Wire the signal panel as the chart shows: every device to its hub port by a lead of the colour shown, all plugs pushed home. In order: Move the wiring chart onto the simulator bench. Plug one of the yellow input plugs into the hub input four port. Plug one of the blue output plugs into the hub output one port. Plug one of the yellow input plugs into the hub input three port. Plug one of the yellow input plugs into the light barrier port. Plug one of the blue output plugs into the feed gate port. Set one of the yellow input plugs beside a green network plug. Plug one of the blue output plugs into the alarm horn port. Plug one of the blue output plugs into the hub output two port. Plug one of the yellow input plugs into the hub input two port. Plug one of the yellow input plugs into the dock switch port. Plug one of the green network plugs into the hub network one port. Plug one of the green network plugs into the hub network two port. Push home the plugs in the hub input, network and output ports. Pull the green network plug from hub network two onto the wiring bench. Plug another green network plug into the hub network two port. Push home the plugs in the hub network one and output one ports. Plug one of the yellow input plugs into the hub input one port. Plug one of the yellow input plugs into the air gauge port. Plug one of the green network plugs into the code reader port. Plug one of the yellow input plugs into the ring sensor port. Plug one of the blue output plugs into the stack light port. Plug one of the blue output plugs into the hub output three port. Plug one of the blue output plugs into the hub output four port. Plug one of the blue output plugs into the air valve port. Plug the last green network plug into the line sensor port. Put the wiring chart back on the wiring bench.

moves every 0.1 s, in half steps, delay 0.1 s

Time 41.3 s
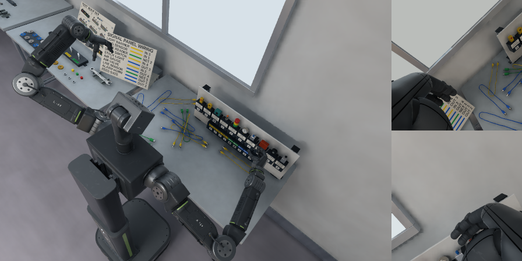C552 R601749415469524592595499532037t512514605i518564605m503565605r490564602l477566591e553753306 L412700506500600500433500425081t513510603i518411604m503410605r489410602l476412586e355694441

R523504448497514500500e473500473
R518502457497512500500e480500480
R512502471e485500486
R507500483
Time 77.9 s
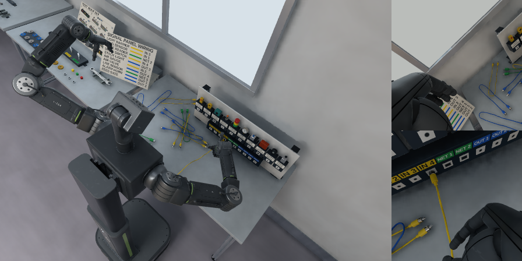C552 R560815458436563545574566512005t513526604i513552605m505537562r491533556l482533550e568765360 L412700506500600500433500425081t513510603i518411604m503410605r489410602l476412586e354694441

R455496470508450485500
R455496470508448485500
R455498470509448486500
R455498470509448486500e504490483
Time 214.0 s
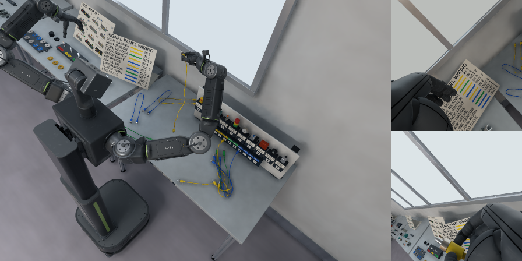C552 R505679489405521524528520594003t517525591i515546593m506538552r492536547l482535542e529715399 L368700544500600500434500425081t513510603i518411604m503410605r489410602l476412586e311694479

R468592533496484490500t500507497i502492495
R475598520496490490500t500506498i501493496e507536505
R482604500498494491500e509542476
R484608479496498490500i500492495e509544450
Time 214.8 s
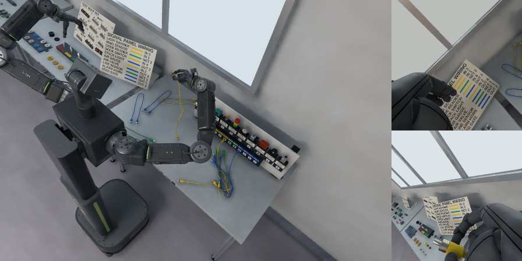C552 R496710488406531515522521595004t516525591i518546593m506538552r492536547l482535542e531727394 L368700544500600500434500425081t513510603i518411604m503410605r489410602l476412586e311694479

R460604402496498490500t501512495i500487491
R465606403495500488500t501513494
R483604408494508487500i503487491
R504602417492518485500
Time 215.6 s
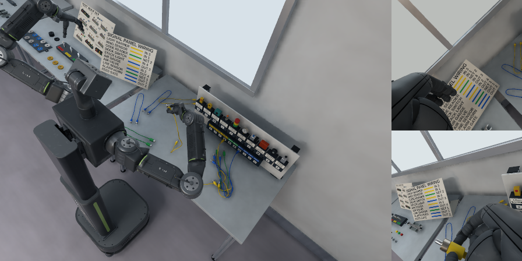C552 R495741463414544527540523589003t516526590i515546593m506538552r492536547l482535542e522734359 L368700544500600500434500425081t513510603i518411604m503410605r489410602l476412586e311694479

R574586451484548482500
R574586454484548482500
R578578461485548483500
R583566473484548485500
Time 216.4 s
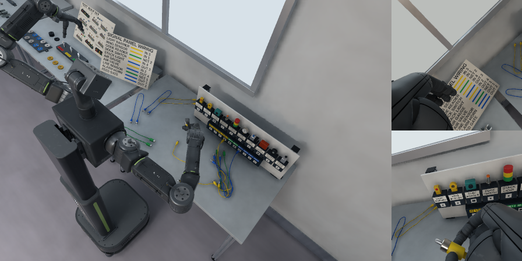C552 R521762456444562555581524554003t516526590i515546593m506538552r492536547l482535542e513731345 L368700544500600500434500425081t513510603i518411604m503410605r489410602l476412586e311694479

R621494556494554487500e548522567
R620498557494554487500e549520574
R611512554492554488500
R596532549492554488500
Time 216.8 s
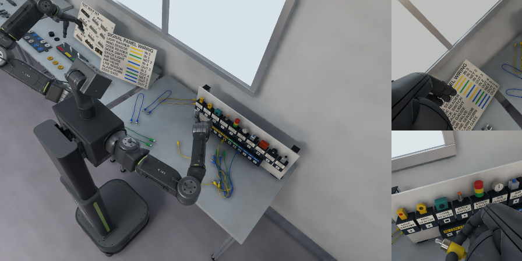C552 R540762465464567565593521530003t516526590i515546593m506538552r492536547l482535542e519734353 L368700544500600500434500425081t513510603i518411604m503410605r489410602l476412586e311694479

R577560542491554489500
R559586534491554489500
R542608527491554492500
R533624522491556492500
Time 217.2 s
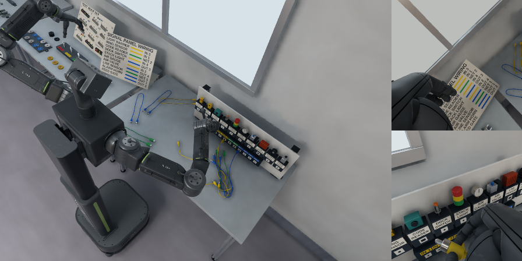C552 R553772471486572568598517502003t516526590i515546593m506538552r492536547l482535542e525738364 L368700544500600500434500425081t513510603i518411604m503410605r489410602l476412586e311694479

R527630522491554492500
R524636521488554492500e511566589
R523636523488554492500e507568595
R523638520488554495500t500512494e499572602
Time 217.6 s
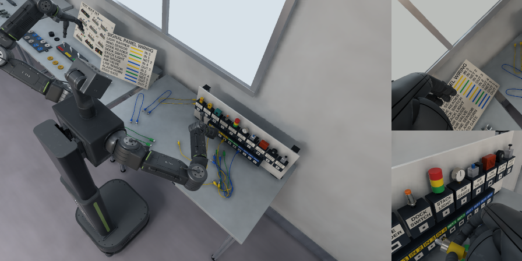C552 R559792474506576564596513475003t516526590i515546593m506538552r492536547l482535542e527747375 L368700544500600500434500425081t513510603i518411604m503410605r489410602l476412586e311694479

R523638520486554496500e492574609
R524640521486554496500e483576614
R524638524485554498500e472576623
R527632527486552499500e462572627
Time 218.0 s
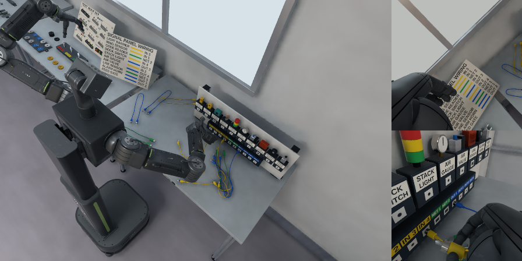C552 R564813477524580555585509449003t515526590i515546593m506538552r492536547l482535542e527758390 L368700544500600500434500425081t513510603i518411604m503410605r489410602l476412586e311694479

R529608533489540499500e460558618
R533584538494528500500e462542605
R535556543
R537538545
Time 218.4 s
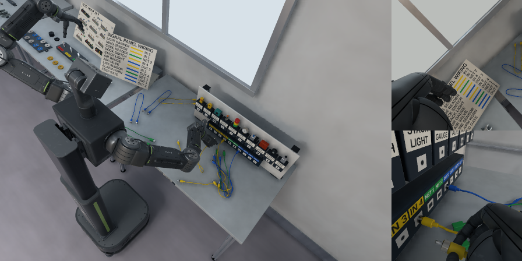C552 R569830482534583544573506432003t515526590i515546593m506538552r492536547l482535542e522767407 L368700544500600500434500425081t513510603i518411604m503410605r489410602l476412586e310694479

R533524540
R528516534
R517508522
hold
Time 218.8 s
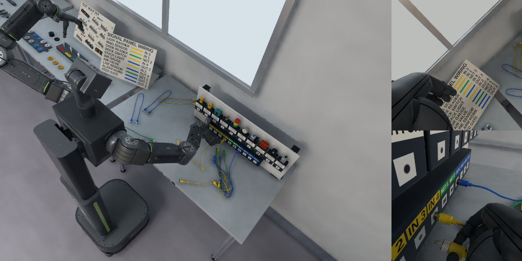C552 R574834487535583543572505431003t515526590i515546593m506538552r492536547l482535542e517769419 L368700544500600500434500425081t513510603i518411604m503410605r489410602l476412586e311694479

hold
Rt500508497i502490494
Rt500505498i502492496
hold
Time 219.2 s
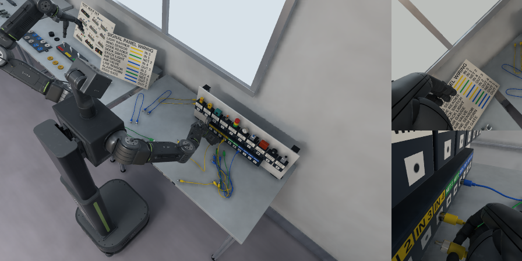C552 R575835489536583543572505431003t514526590i516546593m506538552r492536547l482535542e516770421 L368700544500600500434500425081t513510603i518411604m503410605r489410602l476412586e310694479

hold
hold
hold
R500498500
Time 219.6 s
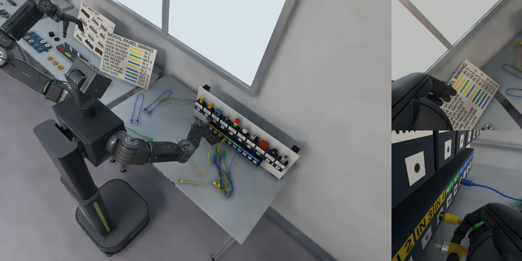C552 R575835489536583543572506431003t514526590i518546594m506538552r492536547l482535542e516770421 L368700544500600500434500425081t513510603i518411604m503410605r489410602l476412586e311694479

hold
hold
hold
hold
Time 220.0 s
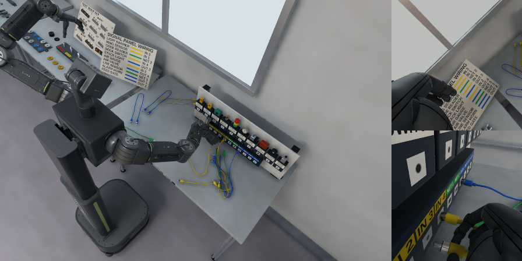C552 R575835489536583543572506431003t514526590i518546594m506538552r492536547l482535542e516770422 L368700544500600500434500425081t513510603i518411604m503410605r489410602l476412586e311694479

hold
hold
hold
R507502496t502506498
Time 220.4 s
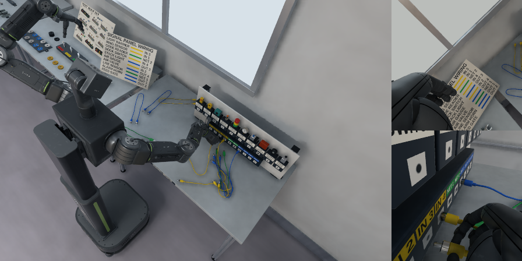C552 R575835489536583543572506431003t514526590i518546594m506538552r492536547l482535542e516770422 L368700544500600500434500425081t513510603i518411604m503410605r489410602l476412586e311694479

R513504494499498498500
R513502494
hold
hold
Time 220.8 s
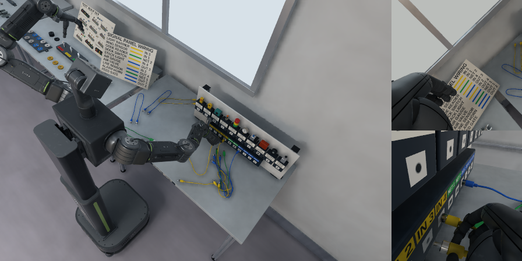C552 R577835489536583543572505431003t515526591i518546594m506538552r492536547l482535542e516770422 L368700544500600500434500425081t513510603i518411604m503410605r489410602l476412586e311694479

hold
hold
R500500497
hold
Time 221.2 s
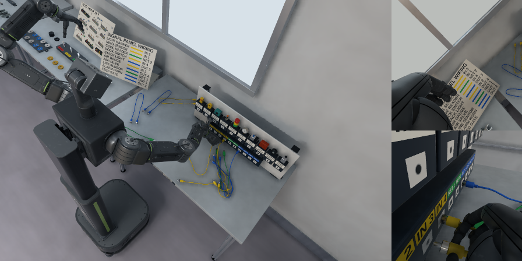C552 R577835488536583543572505431003t515526591i518546594m506538552r492536547l482535542e516770422 L368700544500600500434500425081t513510603i518411604m503410605r489410602l476412586e310694479

hold
hold
R502502499501500502500
R503502500
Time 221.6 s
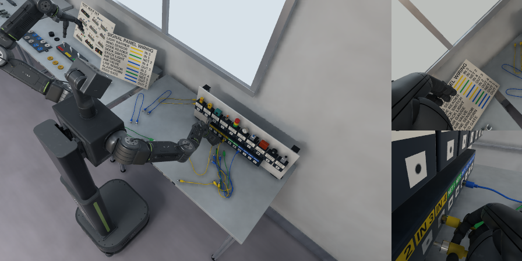C552 R577835488536583543572505431003t515526591i518546594m506538552r492536547l482535542e516770422 L368700544500600500434500425081t513510603i518411604m503410605r489410602l476412586e311694479

R505502503t502506497i499492495
R508502506501500502500
R509502508m500500501
R511500506t501506498i501493496
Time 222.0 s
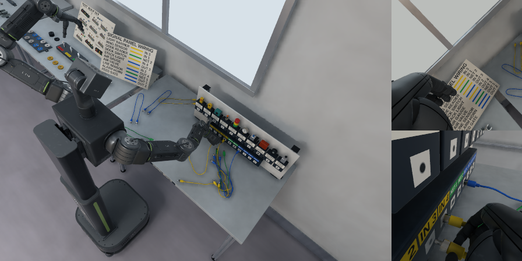C552 R578836489535583543572505431004t516526591i515546593m506538552r492536547l482535542e515770423 L368700544500600500434500425081t513510603i518411604m503410605r489410602l476412586e311694479

Rt501507497
Rt501506498
Rt502507497i502492495
Rt501508497i502491495
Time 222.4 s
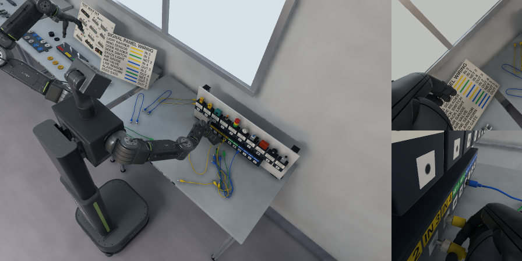C552 R578836490535583543572506431004t516526590i515546593m506538553r492536547l482535542e514770425 L368700544500600500434500425081t513510603i518411604m503410605r489410602l476412586e311694479

Rt501509496i502490494
Rt501510496i502489493
Rt501511495i502488492
hold
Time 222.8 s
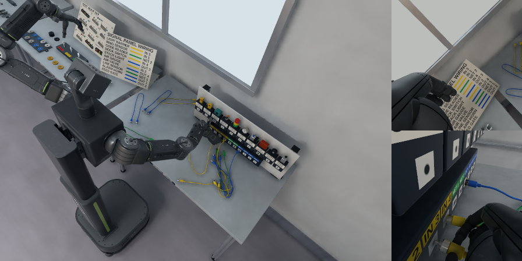C552 R578835490536583544572506431003t515526590i516546593m506538553r492536547l482535542e514770426 L368700544500600500434500425081t513510603i518411604m503410605r489410602l476412586e311694479

Rt502511495
hold
hold
hold
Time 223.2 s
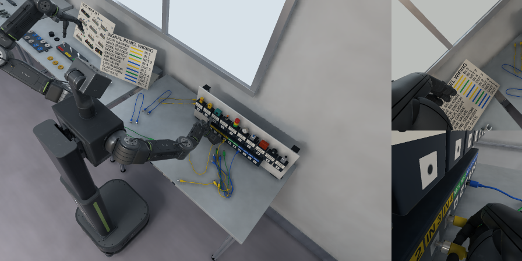C552 R578836490535583544572506431003t514526590i515546593m506538553r492536547l482535542e514770426 L368700544500600500434500425081t513510603i518411604m503410605r489410602l476412586e311694479

hold
hold
hold
R506500500
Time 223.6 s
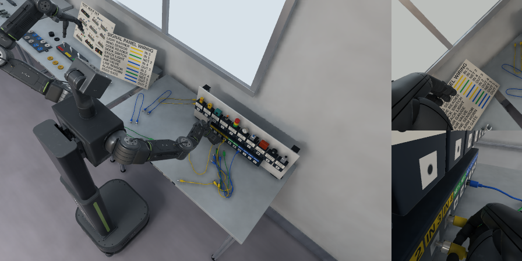C552 R578836490535583544572506431003t514526590i515546593m506538553r492536547l482535542e514770426 L368700544500600500434500425081t513510603i518411604m503410605r489410602l476412586e311694479

hold
hold
R506500500
hold
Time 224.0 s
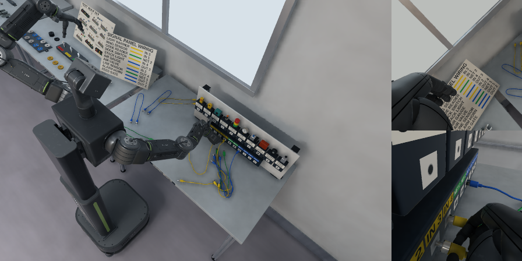C552 R578836490535583543572505431003t514526590i515546593m506538553r492536547l482535542e514770426 L368700544500600500434500425081t513510603i518411604m503410605r489410602l476412586e311694479

R506500500
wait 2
R504496502
R503492503
R501488504
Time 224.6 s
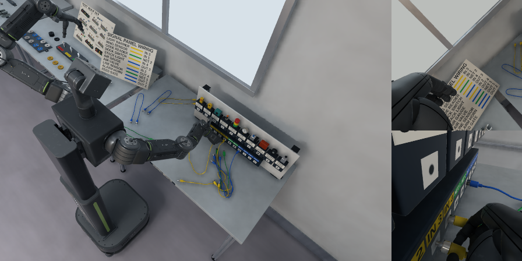C552 R578835491535583543572505431003t514526590i515546593m506538553r492536547l482535542e514770427 L368700544500600500434500425081t513510603i518411604m503410605r489410602l476412586e311694479

R498486504
hold
hold
hold
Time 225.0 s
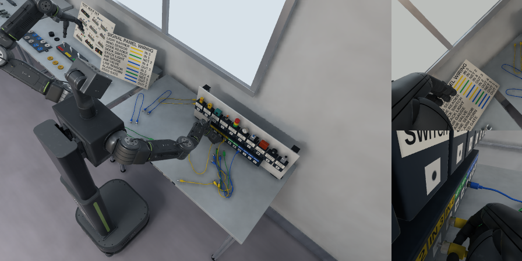C552 R578834491535583543572506431003t515526590i515546593m506538553r492536547l482535542e514769426 L368700544500600500434500425081t513510603i518411604m503410605r489410602l476412586e311694479

R500494503t501511495
hold
hold
hold
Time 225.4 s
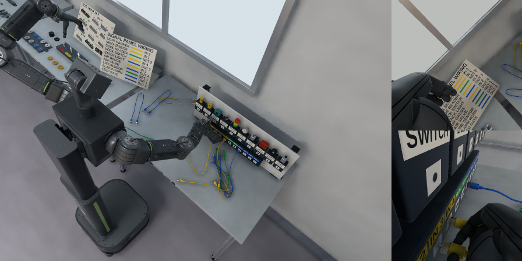C552 R578834491535583543572506431003t514526590i515546593m506538553r492536547l482535542e515769426 L368700544500600500434500425081t513510603i518411604m503410605r489410602l476412586e311694479

hold
hold
hold
hold
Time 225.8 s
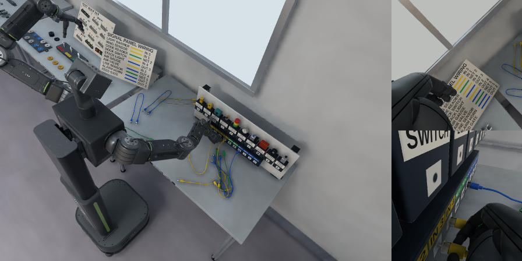C552 R578834491535583543572506431003t514526590i515546593m506538553r492536547l482535542e515769426 L368700544500600500434500425081t513510603i518411604m503410605r489410602l476412586e311694479

hold
hold
hold
hold
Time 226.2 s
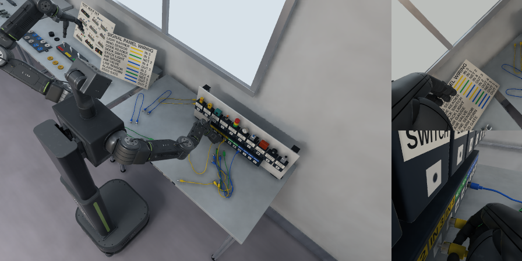C552 R578834491535583543572506431003t514526590i515546593m506538553r492536547l482535542e515769426 L368700544500600500434500425081t513510603i518411604m503410605r489410602l476412586e311694479

R495496504500502500500t502513494i503486490
R495494507498504501500t502515493i504483489
R495494510t502516492i504483488
R498494510
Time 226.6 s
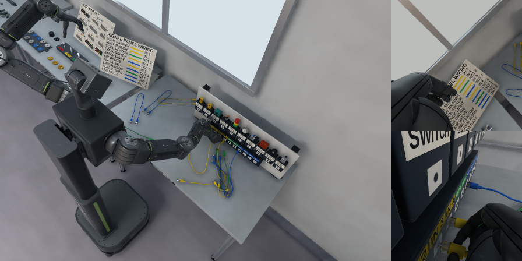C552 R578834491535583543571506430003t514526590i515546593m506538553r492536547l482535542e514769426 L368700544500600500434500425081t513510603i518411604m503410605r489410602l476412586e311694479

R499494511
R501496513
R502496514
R503496516
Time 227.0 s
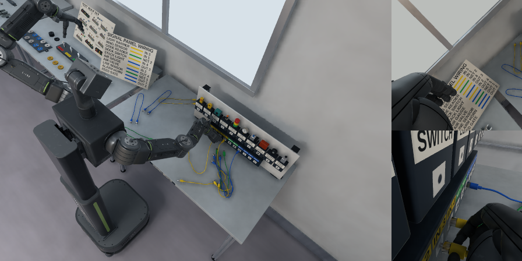C552 R578834492535584542570506429002t513527590i515547593m506538553r492536547l482535542e513769428 L368700544500600500434500425081t513510603i518411604m503410605r489410602l476412586e311694479

R506496516
R507496517
hold
hold
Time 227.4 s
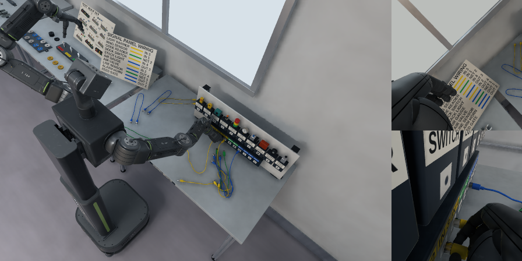C552 R579834493535584542570506429002t512527589i515547593m506538553r492536547l482535542e512768431 L368700544500600500434500425081t513510603i518411604m503410605r489410602l476412586e311694479

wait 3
R499496508
R498496507500500500500t504510496i503488492m500500502r500500501l500500501
R498496504t503502499i500499496m500499506r500498506l501499504
R497498503t503497501i500507498m500500506r500498505l501497505
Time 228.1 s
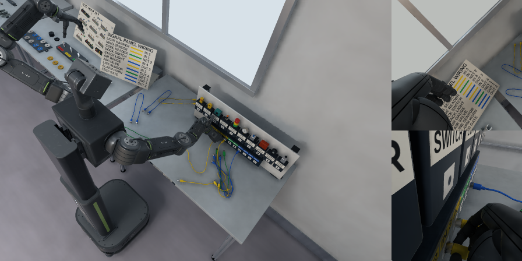C552 R579834493535584542570506429002t512527589i515547593m506538553r492536547l482535543e511768432 L368700544500600500434500425081t513510603i518411604m503410605r489410602l476412586e311694479

R497498500t502496501i499507499m500499506r500499506l500499506
R496498495t501495501i499506499m500500505r500500505
R498500494t500498501m500499505r500500502
Ri500501500m499500504r500500501
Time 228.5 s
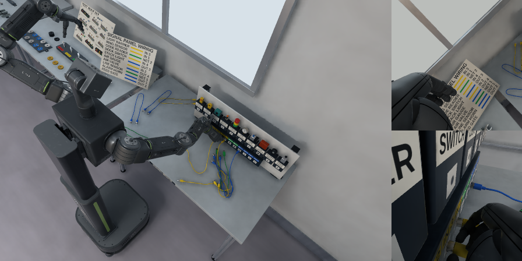C552 R579833494535584542571505429009t514524590i514555591m506537560r492534554l482533549e512768431 L368700545500600500434500425081t513510603i518411604m503410605r489410602l476412586e311694479

Ri500500501
R499498496
R496482490i500500501m500501503
R488466481t500497499i499503500
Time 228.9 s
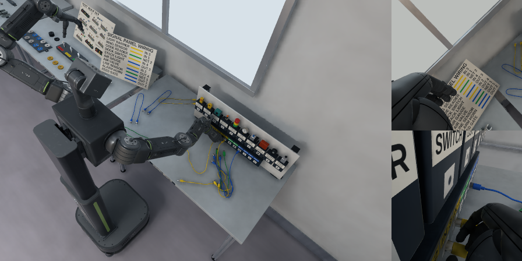C552 R579833493535584542570505429010t514523591i515556592m505536562r492534555l482533550e512768431 L368700544500600500434500425081t513510603i518411604m503410605r489410602l476412586e311694479

R470454460m500501500e549484420
R451452442t500498500m500500499
R443458433m500500498
R449468439e537482417
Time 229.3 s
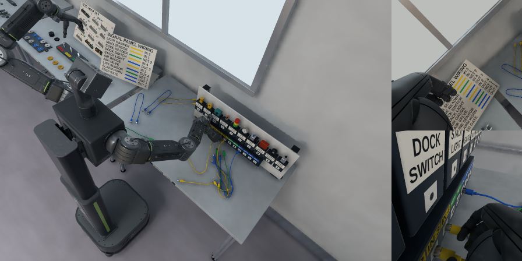C552 R576828489536584542570505429014t514521590i514558592m505537564r492534555l482533550e518767421 L368700545500600500434500425081t513510603i518411604m503410605r489410602l476412586e310694479

R465482457e523482448
hold
hold
hold
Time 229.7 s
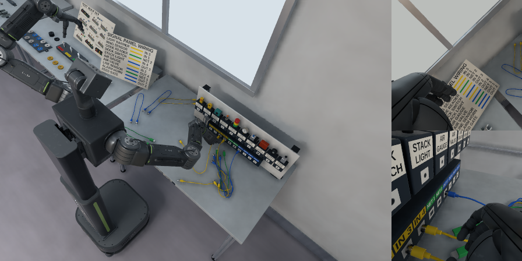C552 R569824482536583542571505429014t514521591i514559592m505537562r492534555l482533550e523764410 L368700544500600500434500425081t513510603i518411604m503410605r489410602l476412586e310694479

hold
hold
R479494497500484500500
R458490494500470497500
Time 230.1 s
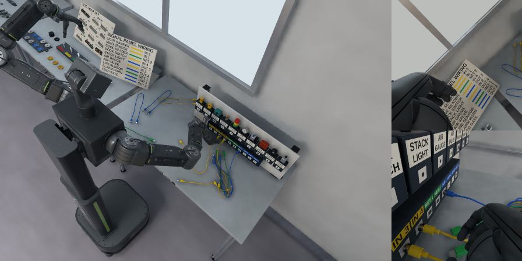C552 R569824481535584542571505429014t514521591i514559592m505537562r492534555l482533550e523764410 L368700544500600500434500425081t513510603i518411604m503410605r489410602l476412586e310694479

R439486495500458497500
R431486491500452497500
R428486491502450499500
R428488491502448499500
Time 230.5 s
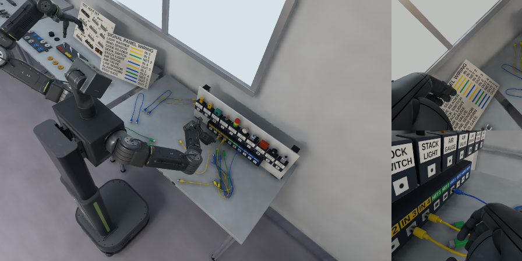C552 R560823481527583548584504445014t514521591i514559592m505537562r492534555l482533550e524763403 L368700544500600500434500425081t513510603i518411604m503410605r489410602l476412586e310694479

R428490494502448499500
R428494494500448497500e507482451
R428500494502448499500
R430504493502448499500
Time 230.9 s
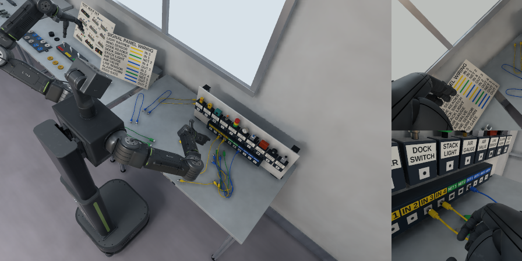C552 R549821481515583554595503469014t514521591i514559592m505537562r492534555l482533550e526761394 L368700544500600500434500425081t513510603i518411604m503410605r489410602l476412586e310694479

R431512494502448499500
R431516494502448499500
R432520493502448499500
R431522494502448499500
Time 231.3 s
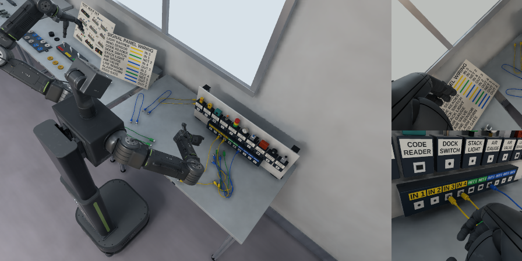C552 R538823480500583556600502496014t514521591i514559592m505537562r492534555l482533550e526760388 L368700544500600500434500425081t513510603i518411604m503410605r489410602l476412586e310694479

R434526494504448499500
R435528496504448499500e498498480
R446534497504448499500
R455542497503448500500
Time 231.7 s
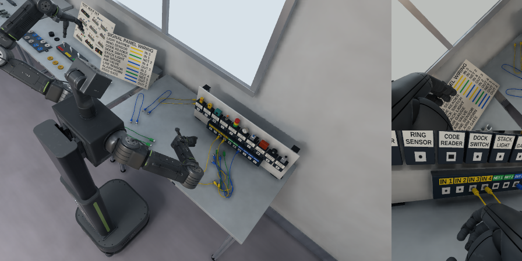C552 R528827480486582556597501523014t514521591i514559592m505537562r492534555l482533550e525760383 L368700544500600500434500425081t513510603i518411604m503410605r489410602l476412586e310694479

R470554497503448500500
R485560498503450500500
R493558498502456499500
R497548497502466499500
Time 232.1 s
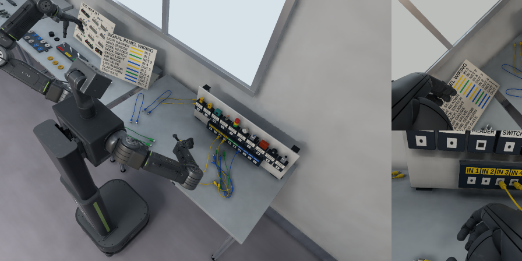C552 R523835480472581551588500548014t514521591i514559592m505537562r492534555l482533550e525761382 L368700544500600500434500425081t513510603i518411604m503410605r489410602l476412586e311694479

R500530497502478499500
R499516496500488500500
hold
hold
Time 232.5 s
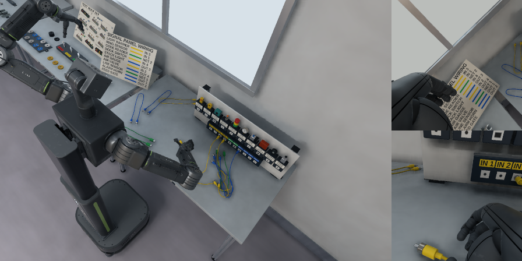C552 R522840480466581548581500559014t514521591i514559592m505537562r492534555l482533550e524763383 L368700544500600500434500425081t513510603i518411604m503410605r489410602l476412586e311694479

hold
hold
R486502518503498497500
R474506537506498495500
R466514546506496492500
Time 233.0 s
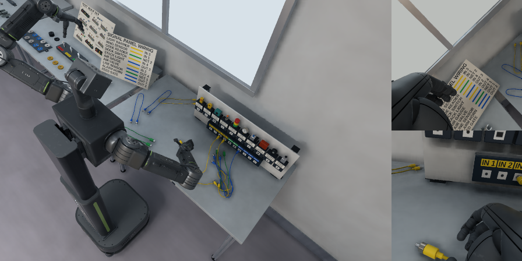C552 R522840481466581547581499559014t514521591i514559592m505537562r492534555l482533550e524763384 L368700544500600500434500425081t513510603i518411604m503410605r489410602l476412586e311694479

R468522542e486536539
R475528530503498495500e487532530
R485530519e486528523
R491530508e488524516
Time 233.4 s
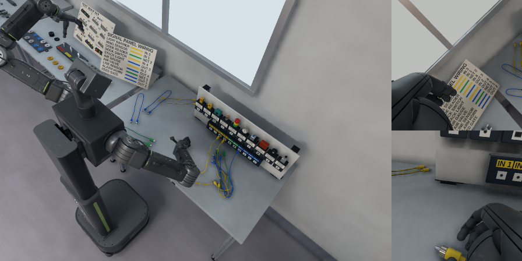C552 R517844487468581549580495560014t514521591i514559592m505537562r492534555l482533550e522769389 L368700544500600500434500425081t513510603i518411604m503410605r489410602l476412586e311694479

R495524504
hold
R497508500
R499504498
